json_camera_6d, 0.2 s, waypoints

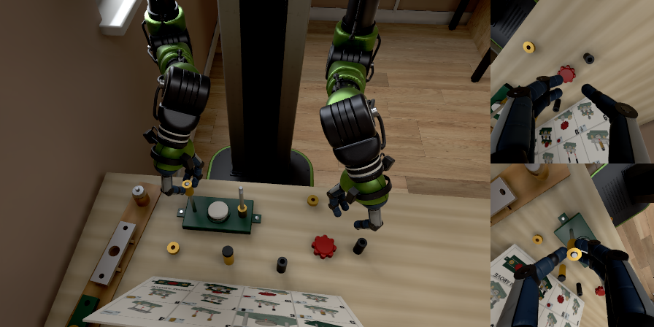R -133 47 778, 7 58 81, 59 -68 43, 11, tips 0 -15 145, 12 12 146, -12 14 147. L 216 108 717, 2 59 80, 63 62 -47, 28, tips 0 23 145, 12 -22 146, -12 -22 147. Base. Camera 1542, -2 -59 -80
{"right": {"position": [-0.133, 0.047, 0.778], "rotation": [-0.804, -0.450, 0.388, 0.590, -0.682, 0.431], "gripper": 0.011, "thumb": [0.000, -0.015, 0.145], "index": [0.012, 0.012, 0.146], "middle": [-0.012, 0.014, 0.147]}, "left": {"position": [0.216, 0.108, 0.717], "rotation": [0.779, -0.513, 0.360, 0.626, 0.620, -0.472], "gripper": 0.028, "thumb": [0.000, 0.023, 0.145], "index": [0.012, -0.022, 0.146], "middle": [-0.012, -0.022, 0.147]}, "base": [0.000, 0.000, 0.000]}

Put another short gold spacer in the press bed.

{"right": {"position": [-0.131, 0.079, 0.821], "rotation": [-0.804, -0.450, 0.389, 0.591, -0.681, 0.432], "gripper": 0.000, "thumb": [0.000, -0.003, 0.141], "index": [0.012, 0.004, 0.143], "middle": [-0.012, 0.003, 0.143]}, "left": {"position": [0.216, 0.108, 0.717], "rotation": [0.779, -0.513, 0.360, 0.626, 0.620, -0.472], "gripper": 0.027, "thumb": [0.000, 0.023, 0.145], "index": [0.012, -0.022, 0.146], "middle": [-0.012, -0.022, 0.147]}, "base": [0.000, 0.000, 0.000]}
